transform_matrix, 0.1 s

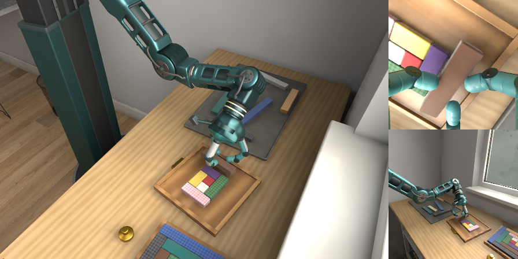R 530 -240 803, -7 -17 -98, 37 91 -19, 34, tips 0 -28 137, 21 12 135, -20 12 135. Base. Camera 635 -785 1473, -23 67 -70, 95 32 0
matrix: -0.927 0.370 -0.067 0.530 0.376 0.910 -0.174 -0.240 -0.004 -0.187 -0.982 0.803; gripper: 0.034; thumb: 0.000 -0.028 0.137; index: 0.021 0.012 0.135; middle: -0.020 0.012 0.135
base: 0.000 0.000 0.000

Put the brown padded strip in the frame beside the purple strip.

matrix: -0.928 0.367 -0.058 0.530 0.371 0.912 -0.172 -0.239 -0.010 -0.181 -0.983 0.798; gripper: 0.019; thumb: 0.000 -0.024 0.135; index: 0.019 0.010 0.134; middle: -0.019 0.010 0.134
